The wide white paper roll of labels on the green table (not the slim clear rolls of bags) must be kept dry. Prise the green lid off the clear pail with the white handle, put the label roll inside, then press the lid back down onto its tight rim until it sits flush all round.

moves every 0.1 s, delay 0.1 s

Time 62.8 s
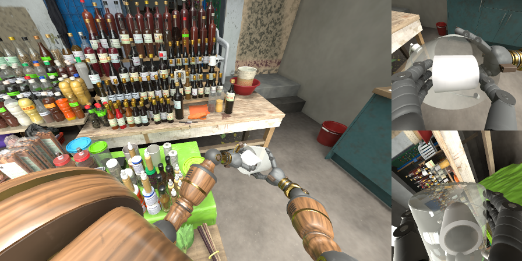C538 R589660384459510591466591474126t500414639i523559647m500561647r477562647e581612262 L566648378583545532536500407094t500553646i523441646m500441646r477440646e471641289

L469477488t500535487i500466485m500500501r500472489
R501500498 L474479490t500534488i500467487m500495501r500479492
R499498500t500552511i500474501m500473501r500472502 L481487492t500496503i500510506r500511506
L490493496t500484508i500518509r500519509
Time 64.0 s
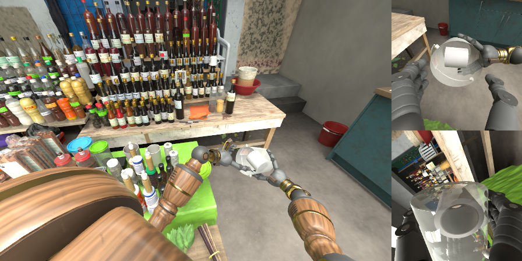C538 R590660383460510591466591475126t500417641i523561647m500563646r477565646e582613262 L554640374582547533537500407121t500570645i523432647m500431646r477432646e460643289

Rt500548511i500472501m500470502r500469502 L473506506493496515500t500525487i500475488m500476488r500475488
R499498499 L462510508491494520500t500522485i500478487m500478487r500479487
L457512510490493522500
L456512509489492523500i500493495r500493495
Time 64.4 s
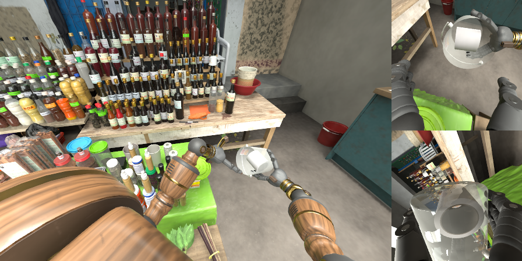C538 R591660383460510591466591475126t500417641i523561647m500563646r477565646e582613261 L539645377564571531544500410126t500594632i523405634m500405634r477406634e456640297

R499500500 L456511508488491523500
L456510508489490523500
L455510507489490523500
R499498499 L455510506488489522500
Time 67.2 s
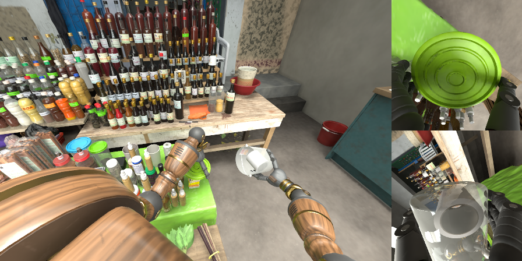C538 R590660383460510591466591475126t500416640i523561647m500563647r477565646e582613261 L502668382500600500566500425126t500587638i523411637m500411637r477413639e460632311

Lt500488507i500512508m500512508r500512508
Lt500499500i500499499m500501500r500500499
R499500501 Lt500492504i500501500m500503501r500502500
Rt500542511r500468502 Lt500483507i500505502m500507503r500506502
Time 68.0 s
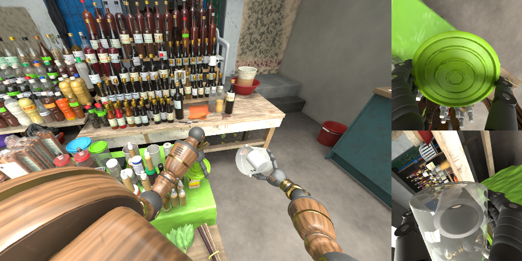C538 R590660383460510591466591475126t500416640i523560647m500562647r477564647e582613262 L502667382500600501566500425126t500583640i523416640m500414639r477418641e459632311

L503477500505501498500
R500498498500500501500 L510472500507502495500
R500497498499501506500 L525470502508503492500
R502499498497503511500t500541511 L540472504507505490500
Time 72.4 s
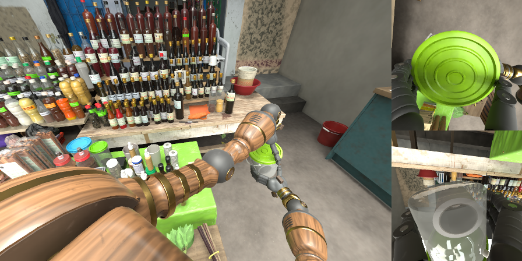C538 R592663379473502596405516473126t500414639i523559647m500561647r477563647e574625252 L588636382519598502539495408126t500583640i523416640m500414639r477417641e517588320

hold
R499495502 Li500508504m500514507r500510504
hold
hold
L500506497498500500500t500476508i500510504m500517507r500512505
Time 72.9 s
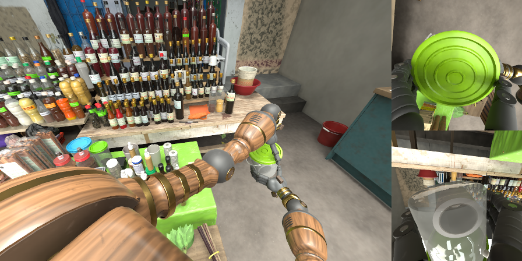C538 R592663379473502596405516473126t500414639i523559647m500561647r477563647e574625252 L588636381519598502539495408126t500583641i523415640m500413639r477417641e517588319

L499509498t500471509i500513505m500520508r500515506
R499494502 L500513499498500500500t500470510i500514506m500521509r500516507
R498493504 L500517500497501501500
Rt500555513i500477501m500476501r500475502 L499520499497501501500
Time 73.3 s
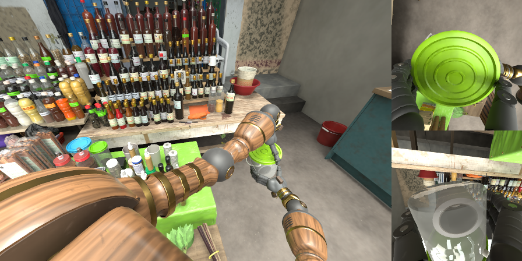C538 R593664378473503596405516473126t500414639i523558647m500560647r477562647e575625253 L589638382519598501539493408126t500583640i523416640m500413639r477417641e517585321

L499521497497500501500t500468510i500515507m500517507r500516506
R498486504503499499500 L499522496
L500521496
L499520495499500501500
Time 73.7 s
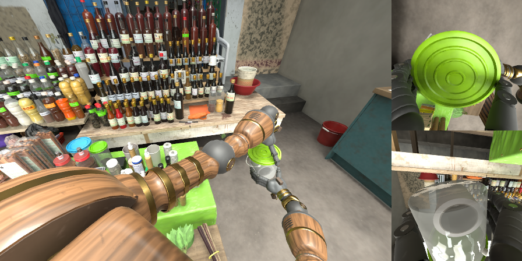C538 R593666378474504596405515474126t500415640i523560647m500562647r477564647e575624253 L589641383519598498539491408126t500583640i523416640m500414639r477418641e517581323

R497482505 L499518494
hold
hold
hold
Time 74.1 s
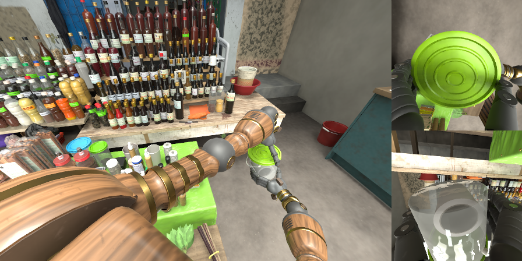C538 R593666378474504596405514474126t500415640i523560647m500562647r477564647e575625252 L589641383519598497539490408126t500583640i523416640m500413638r477418641e517581323

L498511496t500470510i500514506m500516507r500514506
L497504496501500501500t500472510m500515507
L497500497502500501500
R497486504 L497497497502500501500t500474510i500513506m500514507r500513506
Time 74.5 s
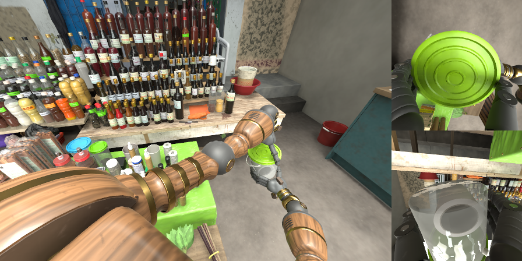C538 R592664378474503596405515474126t500416640i523560647m500562647r477564647e574625252 L588639382519598499539492408126t500583640i523416640m500414639r477418641e517584322

L498493498502500500500
L500493499502500500500t500481507i500509504m500510505r500509504
L501496499t500494503i500503502m500504502r500503502
R499498499 Lt500501499i500499499m500499499r500500499
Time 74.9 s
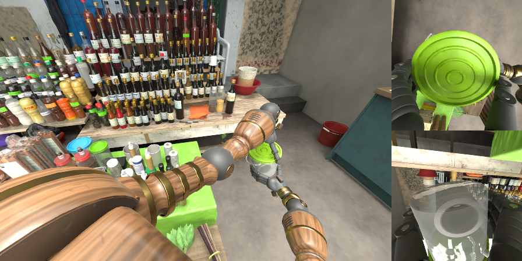C538 R593662379474502596405516474126t500416640i523561647m500563647r477565647e575624253 L588636382519598502540494408126t500583640i523415640m500413639r477417641e517587321

Lt500503498i500498498m500498498r500498498
Lt500503498i500497498m500497498r500497498
Lt500504497i500496497m500496497r500496497
Lt500511491i500492495m500492495r500490493
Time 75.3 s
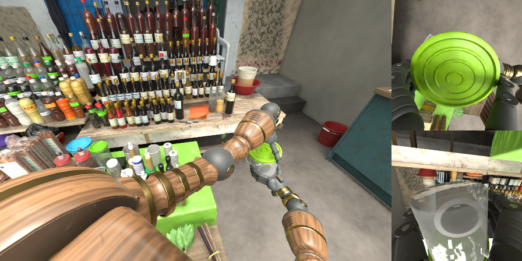C538 R592662379473501596405517473126t500417641i523561647m500563647r477565646e574625253 L588636382519598502539494408126t500586638i523412638m500410636r477413638e517587321

R499499500 L498499500t500510493m500495497r500491495
Lr500494496
Rm500472501r500471502
L500499500501500499500t500502498i500498499r500499499
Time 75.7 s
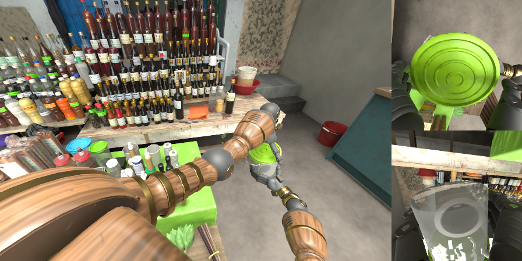C538 R592662379473501596405517473126t500417641i523561647m500563646r477565646e575624253 L588636382519598502539494408126t500595632i523406634m500405633r477405633e517587321

L499500500503500495500
L498501499505500490500t500502498i500498499m500498499r500497499
L496502498506500486500r500498499
L495501498508500483500t500503497i500498498m500497498r500498498
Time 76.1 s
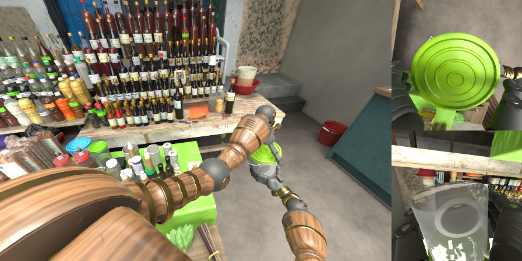C538 R592662379473501596405517473126t500417641i523561647m500563646r477565646e574624253 L588636382532594508538495408126t500597630i523403632m500403632r477403632e513601316

R500498500 L494503498508500481500t500502498i500498499r500499499
R500499501t500551511m500472502 L494505500508500481500t500502498i500498499r500498499
L495503501508499484500i500498499
R499499500 L497501499506500487500t500497503i500504502m500504502r500504502
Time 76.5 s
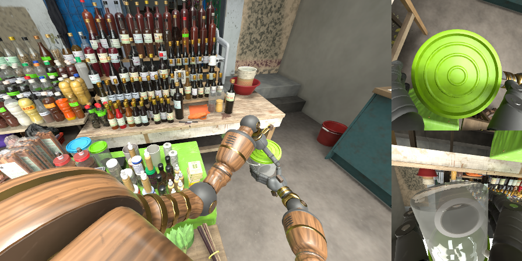C538 R592662379473502596405517473126t500417641i523561647m500563646r477565646e575624253 L586637382555581519538496407126t500599628i523401631m500402631r477401631e504618307

L498500498503500492500t500489509i500512507m500513508r500513508
Lt500488510i500512508m500513509r500512508
L500500500t500488510i500511508m500512508r500511508
Lt500488508i500513508m500513508r500513508
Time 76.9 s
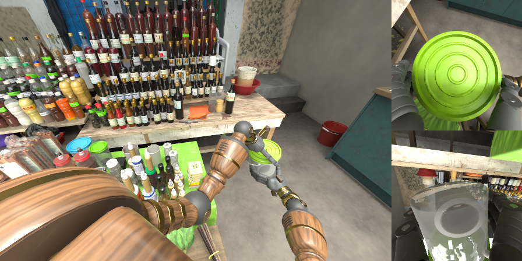C538 R592662379473502596405517473126t500417641i523561647m500563646r477565646e574624253 L586638382561576521537496407126t500590636i523413639m500414639r477413639e501621305

Lt500499500i500514508m500501500r500513507
Li500502501r500513505
L501500499t500486507i500504501m500506502r500501500
Rt500550511m500471502 Lt500475512i500508503m500510505r500502501
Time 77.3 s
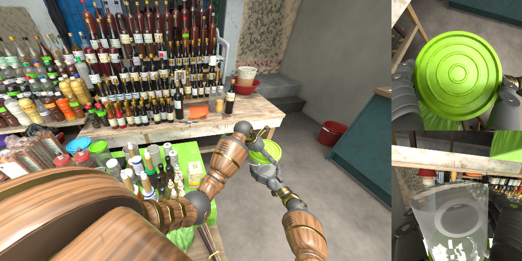C538 R592662379473502596405517473126t500417641i523561647m500563646r477565646e574624253 L586638382561576522538496407126t500589636i523418642m500416640r477422644e501621305

Lt500467514i500513506m500514507r500506503
Lt500470512i500515506m500515507r500510504
Lt500472511i500517507m500517508r500512505
Lt500473510
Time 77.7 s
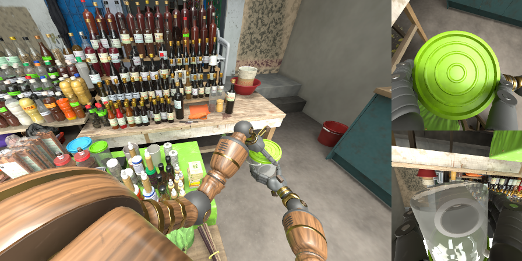C538 R592662379473502596405516473126t500417641i523561647m500563646r477565646e575624253 L586637382561576521537496407126t500585639i523416641m500415640r477421643e501621305

L501501500r500510504
L502501500
R499499500500500500500
hold
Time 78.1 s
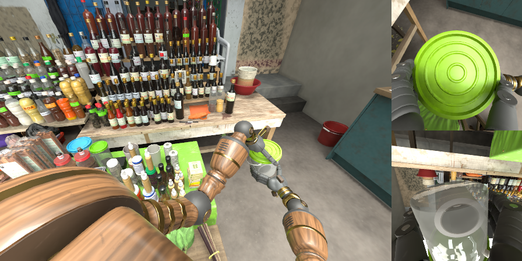C538 R592662379473502596405516473126t500417641i523561647m500563646r477565646e575624253 L586637382561576521537496407126t500584639i523417641m500415640r477421643e501621305

hold
Lt500474510i500518507m500519508r500509504
Rt500543511i500477501m500474502r500473502
Rt500519508i500490502m500488502r500488502
Rt500499500i500501500m500501500r500501500 L499500500
R498499500t500499499i500502500m500502500r500502500
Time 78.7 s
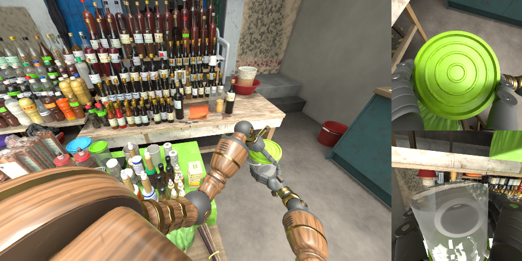C538 R592662379473502596405516473126t500416640i523562647m500564646r477566646e575624253 L586637382561576521537496407126t500585639i523417641m500415640r477421643e501621305

Rt500499499i500503500m500503500r500503500
Rt500498498i500504500m500504500r500504500
Rt500495496i500515497m500513497r500512497 L500498499
R500500499t500490492i500522492m500520492r500518492
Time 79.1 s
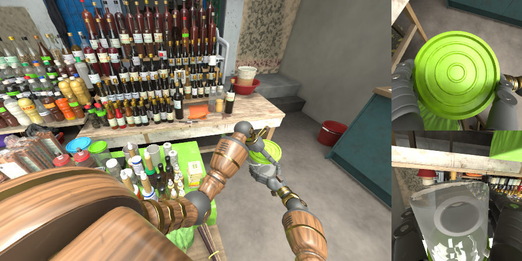C538 R592661380472502596405516473126t500413638i523567646m500568646r477570646e575624253 L586638382561577521537496407126t500585639i523417641m500415640r477421643e501621305

R500500500t500495496
Rt500500499 L499498501
R499500500t500503503r500503498 L499498500
Ri500501499 L499498499t500475510i500519507m500520508r500508504
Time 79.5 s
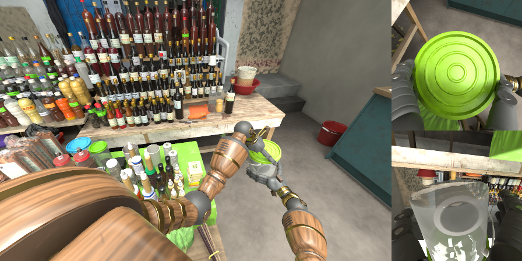C538 R592662379472502596405516472126t500409634i523586639m500586639r477587639e575624253 L586638382561577521538496407126t500585639i523417641m500415640r477421643e501621305

Rt500501501i500501499m500501499r500501499
R501499497
R502498494t500501500r500501500
R503498492t500499499i500502499m500502499r500502499
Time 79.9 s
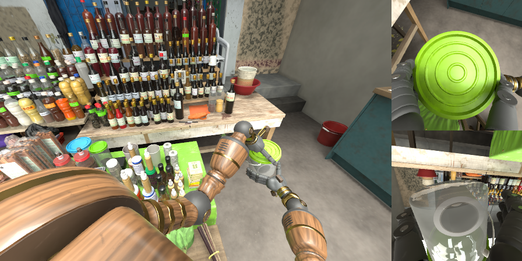C538 R592662379472502596405516472126t500411636i523587638m500587638r477587638e574625252 L586638382561576521537496407126t500585639i523417642m500415640r477421643e501621305

R503498491501501499500t500498498i500502498
R502499489i500502498m500502498r500502498 L494499504500499500500
R502499489500500500500t500498499i500502499m500502499 L488501511500497501500
R504500490t500498498i500502498m500502498r500502498 L480505520499494503500
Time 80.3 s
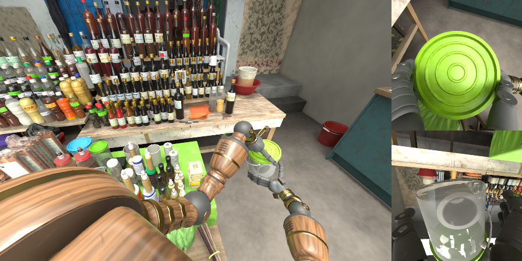C537 R593661375473502596405517473126t500409635i523589637m500589637r477589637e572629247 L584638384560577522539496408126t500585639i523417642m500416640r477421644e500621307

R504500490t500497498i500503498m500503498r500503498 L472507527498492504500
R503499490 L467506531497491504500
R501498490t500497498i500503498m500503498r500503498 L465505531497490504500
R502499490i500502499r500502499 L464506530498490504500
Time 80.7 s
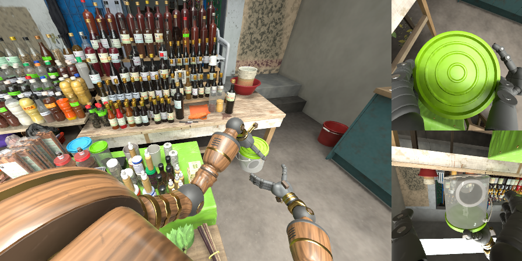C538 R595661370473502596405517473126t500407633i523592635m500592635r477592635e572632243 L572641396553581526550495413126t500585639i523417642m500416640r477421644e493620314

R502500489 L464506530498490504500
R503499489t500498498i500502499m500502499r500502499 L464505530498490504500t500476510i500519507r500507503
R502498490 L463505530499490504500
R502499488t500497498i500502499m500503499r500502499 L463506528499490503500
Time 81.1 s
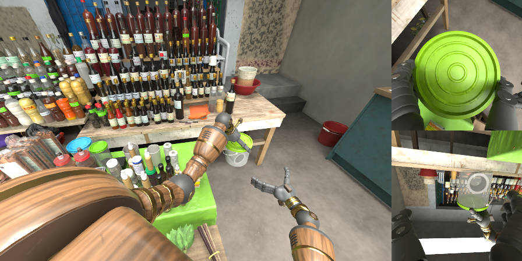C538 R596661366473502596405517473126t500405632i523594633m500594634r477594633e571635238 L555645409543585530563496422126t500585639i523417642m500416640r477421644e485617322

R502499488t500498498i500502499m500502499r500502499 L463505528498489503500
R503500489 L463505528498489503500
R503500491500500499500 L462506529499490503500
R502500490 L461506528499490503500
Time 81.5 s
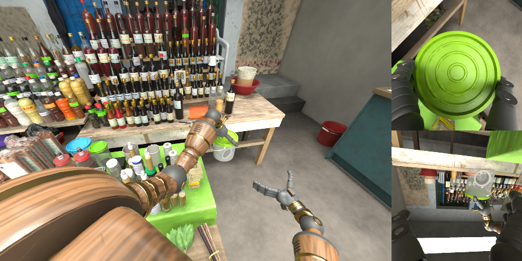C538 R597661361473502596405517473126t500403630i523596632m500596633r477597632e570637234 L539648422534588534574497433126t500586639i523417642m500416640r477421644e479613329

R502499489 L461504526499489503500
R503499489500500500500 L461504525499489502500
R504499489499501500500 L462504525500489502500
R504500489 L461506524500489502500
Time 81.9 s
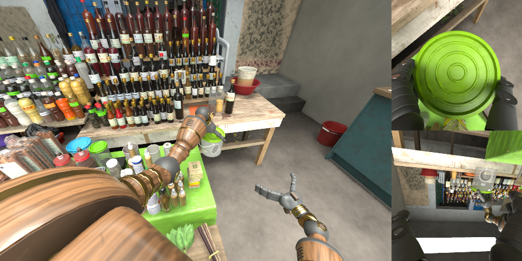C538 R598662357473503596405517473126t500403629i523597632m500596633r477597632e570639230 L522651434526589537584498446126t500586639i523417642m500416640r477421644e473608335

R504500488 L461505523501490502500
R504500487500500499500 L460506521501490501500i500520507m500520508r500506502
R504499487 L459507519501490500500
R504500488499500499500 L458507519502489500500
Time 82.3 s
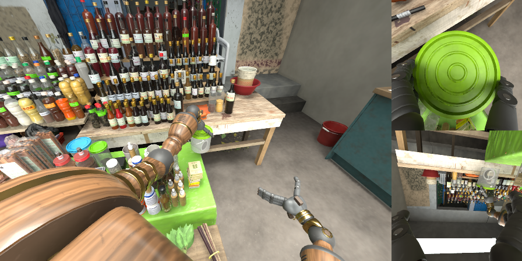C538 R600662352474504596405518474126t500403629i523597632m500596633r477597632e570641224 L504654444518590541592500460126t500586639i523418642m500416641r477422644e466603339

R503499487 L456508516503489500500
R503499489 L462507513503491500500
R504500491 L471507511503493500500
R504500495 L484504507502496500500
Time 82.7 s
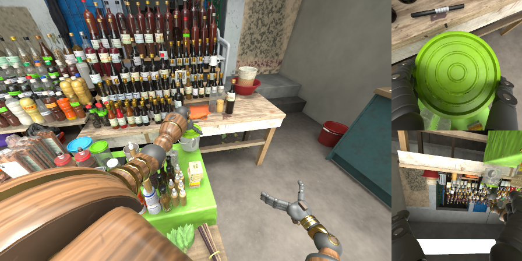C538 R602662347474505596405519474126t500403629i523597632m500596633r477597632e570642220 L487658451512588546597501474126t500586639i523418642m500416641r477422644e461601341

hold
R500499499
Lt500476510m500521508r500504502
hold
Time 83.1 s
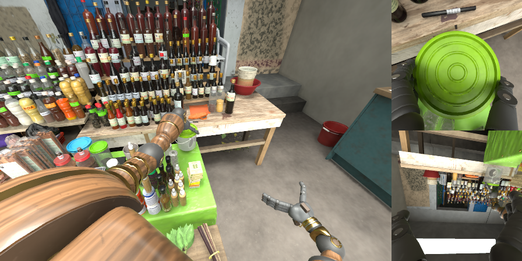C538 R603662346474505596405518474126t500403629i523597632m500596633r477597632e570642220 L484659452511587547597501476126t500586639i523418642m500416641r477422644e460601341

hold
L498499500
R500500499 L498498499
R500499499 L498497499
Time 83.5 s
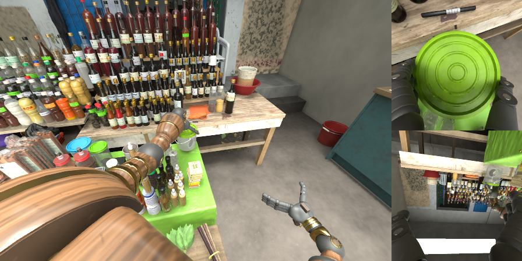C538 R602662346474505596405518474126t500403629i523597632m500596633r477597632e570642220 L483659452511588547597501476126t500586639i523418642m500416641r477422643e460601340

hold
L499499500
L499499500
R499499500
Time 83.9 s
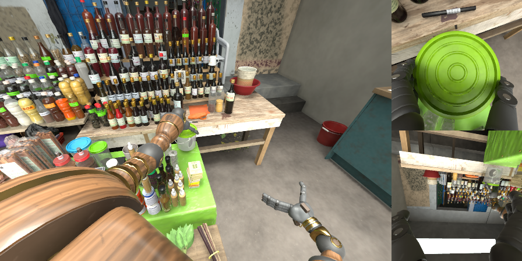C538 R603662346474505596405518473126t500403629i523597632m500596633r477597632e571642220 L483659452510587547597501477126t500586639i523418642m500416641r477422643e460601341

L499501499i500521508r500504502
L499505498
L498510498
L499513498499500500500
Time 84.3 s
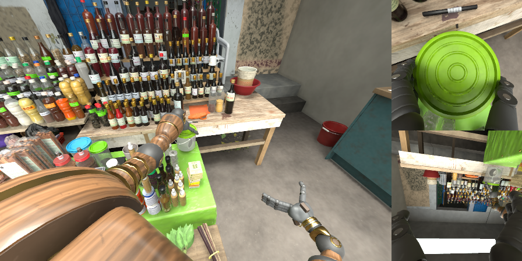C538 R602662346474505596405519473126t500403629i523597632m500596633r477597632e571642220 L483661452510588547597501476126t500586639i523418642m500416641r477421643e460602341

L499512498
L500508499
L500506500
L500504500t500478509i500520507r500503501
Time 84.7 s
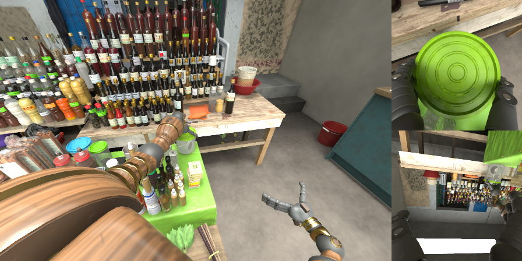C538 R603662346474505596405519473126t500403629i523597632m500596633r477597632e571642220 L482666451510588546597501476126t500586639i523418642m500416641r477421643e461600341

L500502499t500490505i500509504m500510505r500502501
L500500499t500501500i500499500m500499500r500499500
R500498499 Lt500501499i500498499m500498499r500498499
L500498500t500502499i500497498m500497498r500497498
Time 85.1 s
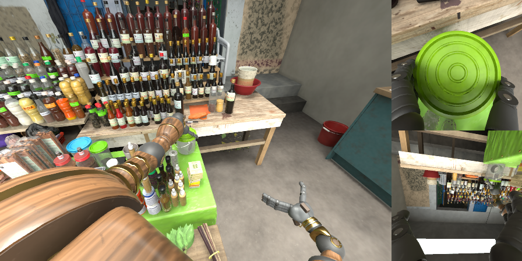C538 R603662346474505596405519473126t500403629i523597632m500596633r477597632e571642220 L482667452510588546597501476126t500588638i523416642m500415640r477420643e461600342

L501499500t500502498i500497497m500497497r500496497
L501500500t500508494i500490493m500492494r500489493
Lt500512490i500486490m500488492r500483490
Lt500509491r500486491
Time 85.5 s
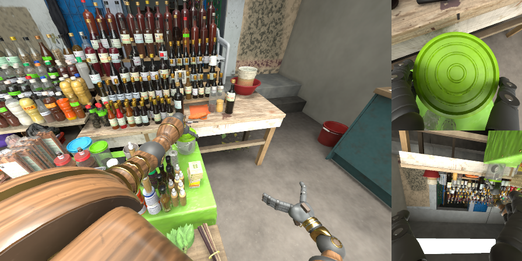C538 R603662346474505596405518474126t500403629i523597632m500596633r477597632e571642220 L483667452511588546597501476126t500592634i523410637m500409636r477413638e462600342

Lt500506494
R499500499 L499500499
R498500500 L498500499t500501499i500498499r500498499
hold
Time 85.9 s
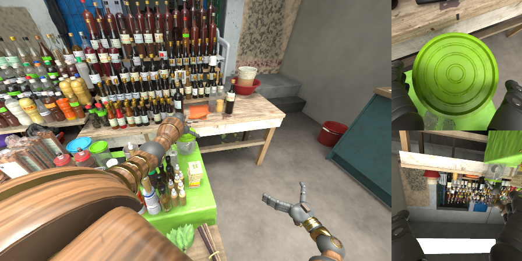C538 R603662346474505596405518474126t500403629i523597632m500596633r477597632e570642220 L483667452510588546597501476126t500600627i523403632m500401631r477402631e461600341

R500499500
hold
hold
hold
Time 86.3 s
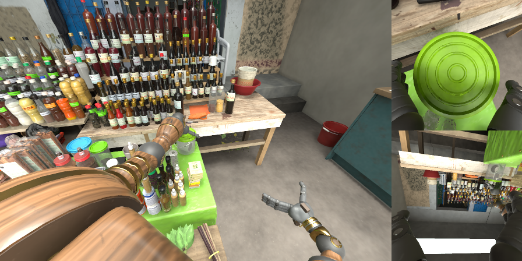C538 R603662346474505596405518474126t500403629i523597632m500596633r477597632e570642220 L482667451510588546597501476126t500599627i523401631m500401631r477400631e461600341

R499499499 L500497499t500502499i500498499m500498499r500499499
L500491499
L499484500t500503498i500498498m500497498r500497498
L499473500499500500500t500502498i500499499
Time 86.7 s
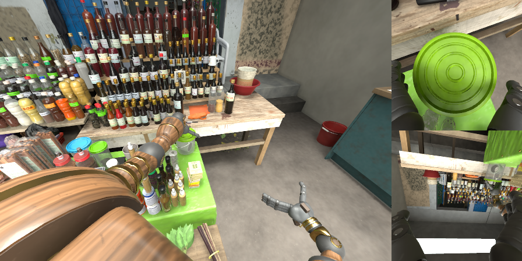C538 R602662346474505596405519473126t500403629i523597632m500596633r477597632e571642220 L482665451510588547597501477126t500601627i523399630m500399630r477400630e460602341

L499463499498500500500
L499457500497500500500
L500456500495500500500
L501461500495500500500
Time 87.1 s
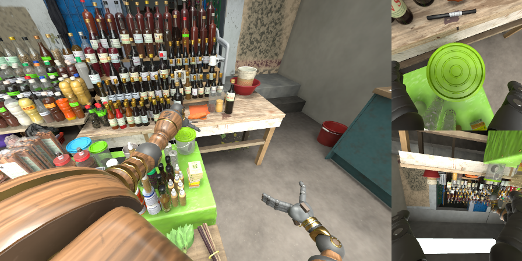C538 R603662346474505596405519473126t500403629i523597632m500596633r477597632e571642220 L482649452510589543597500477126t500602625i523398629m500398629r477397629e459598343

L501469500497500501500
L501483500
hold
hold
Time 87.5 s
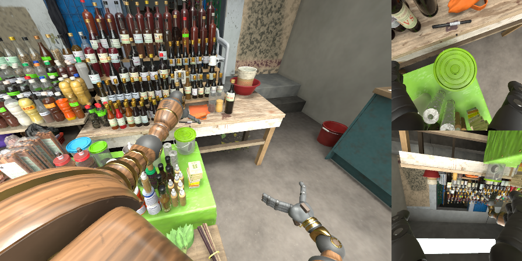C538 R603662346474505596405518473126t500403629i523597632m500596633r477597632e570642220 L482638451510591540597500477126t500602625i523398629m500398629r477397629e459594344

hold
R500499500 L499499499
R501500500 L501500500
L502500501
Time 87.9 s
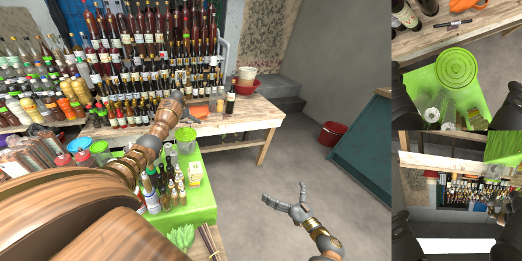C537 R603662346474505596405519474126t500403629i523597632m500596633r477597632e571642220 L482638451510591540597500476126t500602625i523398629m500398629r477397629e460594345

R501499499
R500499499
hold
hold
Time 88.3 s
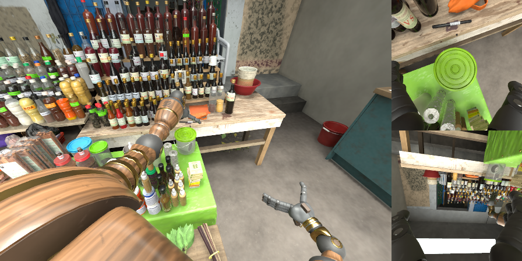C538 R603662346474505596405519474126t500403629i523597632m500596633r477597632e571642220 L483638452510591540597500476126t500602625i523398629m500398629r477397629e460594345

hold
hold
R499499500
L498499499
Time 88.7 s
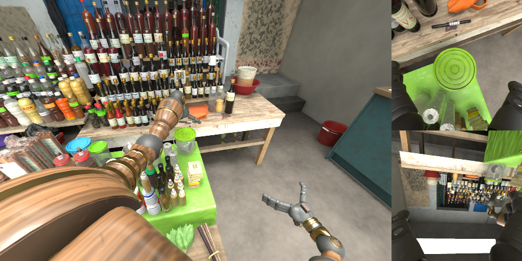C538 R603662346474505596405519474126t500403629i523597632m500596633r477597632e571642220 L483638452510591540597500477126t500602625i523398629m500398629r477397629e459594345

R499500501 L499501500
hold
L499499500
